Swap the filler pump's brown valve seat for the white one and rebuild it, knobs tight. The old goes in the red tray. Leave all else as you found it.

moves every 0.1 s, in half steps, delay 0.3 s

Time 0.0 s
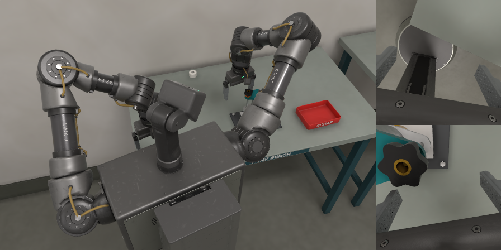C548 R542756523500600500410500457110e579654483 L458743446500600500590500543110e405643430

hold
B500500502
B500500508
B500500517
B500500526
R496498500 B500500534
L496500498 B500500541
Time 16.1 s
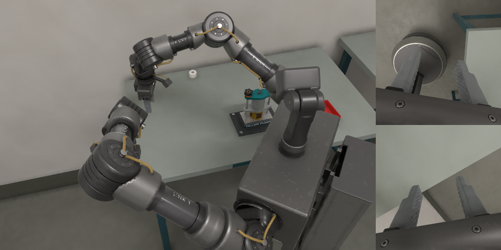C548 R459735495500600500483500401048e526656498 L443735420500600500511500599048e449646364

B500500409
B500500411
B500500411
B500500412
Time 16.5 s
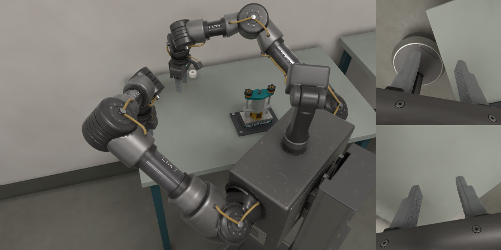C548 R491735521500600500458500409048e556656506 L457735452500600500536500593048e447646396

B500500412
B500500416
B500500418
R499498497 B500500422
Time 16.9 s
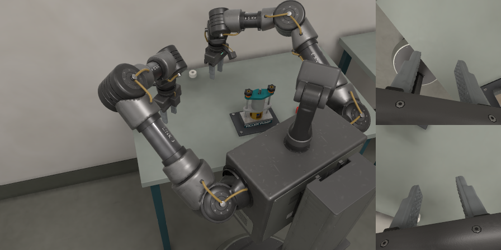C548 R527735536500600500436500423048e587656506 L477735479500600500558500581048e454646427

B500500426
B500500429
B501500433
B501500438
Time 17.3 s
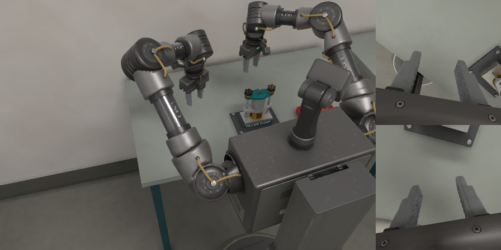C548 R559735542500600500422500438048e608656502 L498735496500600500574500567048e463646447

R498500499 L498500499 B500500442
B499500448
B500500452
R498498499 B500500457
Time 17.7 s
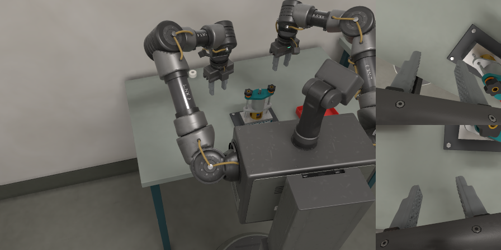C548 R593735541500600500410500456048e634656490 L523735509500600500587500550048e480646471

L498500499 B500500464
B500500469
R498500499 B500500476
B500500481
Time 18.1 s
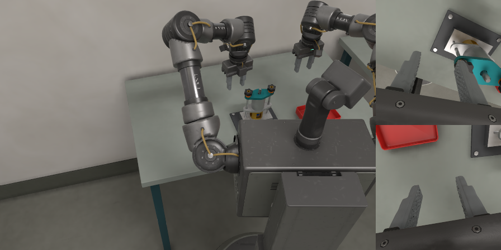C548 R613735537500600500405500468048e646656481 L540735514500600500593500538048e491646481

B500500488
R496498500 L498500499 B500500494
L497500501
R497500501
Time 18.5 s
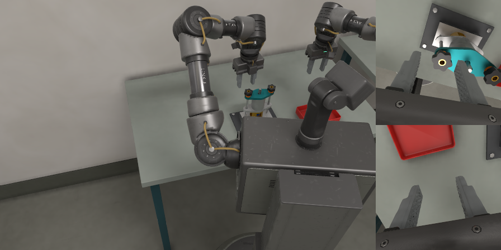C548 R622735534500600500403500474048e651656477 L548735516500600500595500532048e496646485

R500500500
hold
hold
L503508495
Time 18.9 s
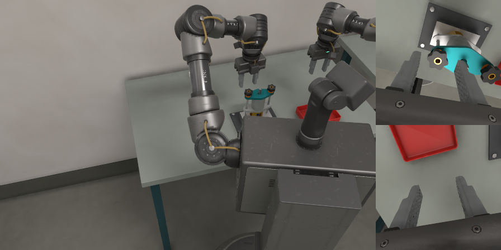C548 R623735533500600500403500475048e651656476 L549735516500600500595500531048e496646486

L506518489
L508534486
L508544486
L506542489
